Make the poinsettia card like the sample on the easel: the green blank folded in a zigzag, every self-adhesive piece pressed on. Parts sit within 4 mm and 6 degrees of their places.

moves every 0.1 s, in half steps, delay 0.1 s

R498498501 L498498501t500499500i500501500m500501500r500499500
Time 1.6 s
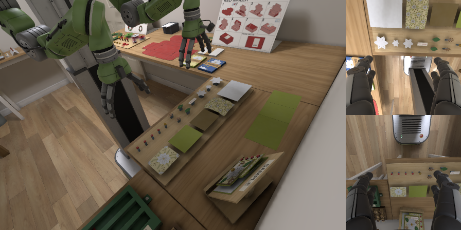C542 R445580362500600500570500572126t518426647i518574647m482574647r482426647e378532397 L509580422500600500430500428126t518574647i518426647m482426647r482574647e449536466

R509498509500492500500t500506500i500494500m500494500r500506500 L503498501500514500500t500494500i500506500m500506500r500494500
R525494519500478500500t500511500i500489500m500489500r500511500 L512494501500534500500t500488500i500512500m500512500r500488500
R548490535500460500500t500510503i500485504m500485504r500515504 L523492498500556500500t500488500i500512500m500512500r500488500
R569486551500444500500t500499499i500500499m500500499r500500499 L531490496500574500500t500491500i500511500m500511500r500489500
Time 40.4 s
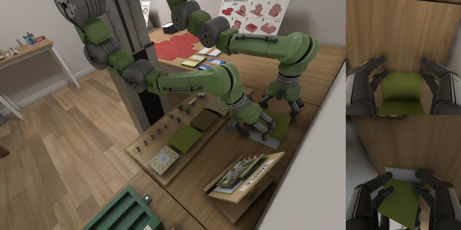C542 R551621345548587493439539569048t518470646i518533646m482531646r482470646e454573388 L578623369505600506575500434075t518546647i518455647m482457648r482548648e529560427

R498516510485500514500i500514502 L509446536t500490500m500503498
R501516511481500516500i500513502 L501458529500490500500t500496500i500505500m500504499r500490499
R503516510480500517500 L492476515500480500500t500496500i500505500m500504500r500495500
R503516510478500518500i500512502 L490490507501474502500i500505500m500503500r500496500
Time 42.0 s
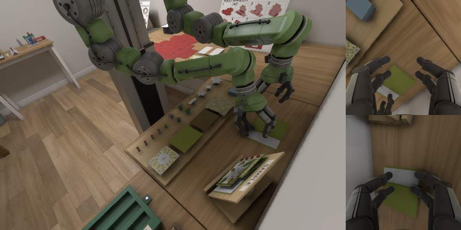C542 R552623348523591465428540557046t518470646i518532646m482523644r482470646e465569393 L572613377501600506600499498056t518536647i518464647m482464646r482536647e526557434

Rm500519505
Ri500506503m500520506
Rm500522506
Rm500523506 L505504497
Ri500505502m500525505 L507504496
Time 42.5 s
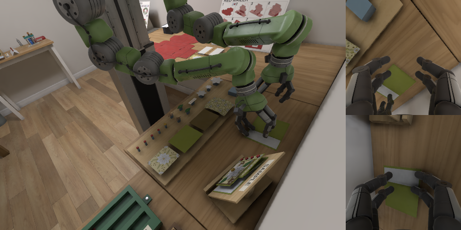C542 R552622348523591465428540557047t518470646i518532647m482524644r482470646e465569393 L572613378501600506600499498056t518536647i518464647m482464646r482536647e526557434

Rm500526505 L507504496
Ri500504502m500527505
Rm500528505
Ri500503501
R497538499i500502501m500529504
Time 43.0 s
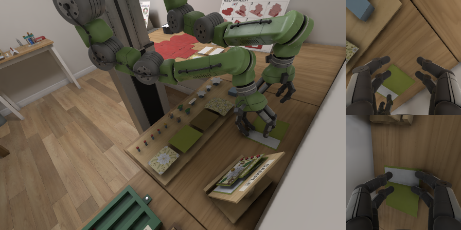C542 R552622348524591465428540557048t518470646i518533648m482525645r482470646e465569393 L573613377501600506600499498056t518536647i518464647m482464646r482536647e526557434

R497530499m500530504
R497518499
R496506502i500501500m500531503
R491494500i500498499 L498500501500498500500
R469480496499500503500i500496498m500529501 L479496506500490500500
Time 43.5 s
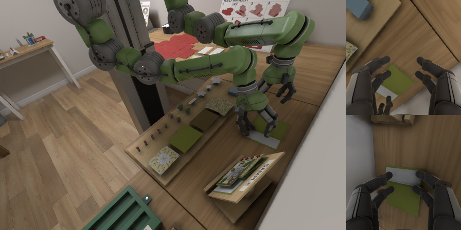C542 R553621347524591466428540557049t518470646i518535648m482528647r482470646e465569393 L573613377500600506600500498056t518536647i518464647m482464646r482536647e526557434

R442472487502500504500 L453494513499478498500
R416474475504502504500m500513499 L420492520497462499500
R401478467507502505500m500489499 L397492523497452499500
R397484465510502506500m500478499 L390492526497446499500
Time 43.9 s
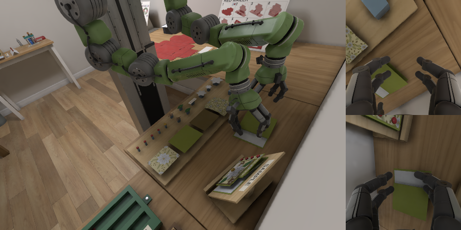C542 R542616344521592468428537558046t518470646i518531646m482555648r482470646e457569393 L564613379500600505599499514056t518536647i518464647m482464646r482536647e520559439

R399486464510502506500m500477498 L390492526496444500500
R399486464508502507500 L392494526496444500500
R399486464508502507500 L396494526497446499500
R399486464510504506500 L416494520498456501500
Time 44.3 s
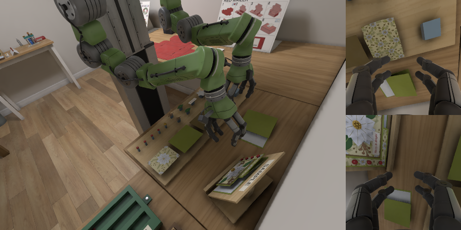C542 R520613337518595474427531562045t518470646i518531646m482533647r482470646e445570393 L541611384500600502585499552056t518536647i518464647m482464646r482536647e506559452

R397486465510504506500 L440496515498470501500
R397486465508502507500 L469500509499484503500
R399486464508502507500
R399486464510502506500
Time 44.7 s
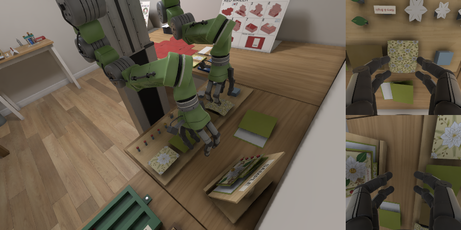C542 R499610329514597481428524565045t518470646i518531646m482531646r482470646e436568394 L527610388501600500570499571056t518536647i518464647m482464646r482536647e500557459

R397486465510502506500
R398486466509502509500
R398484466509502509500
R397484465510502506500
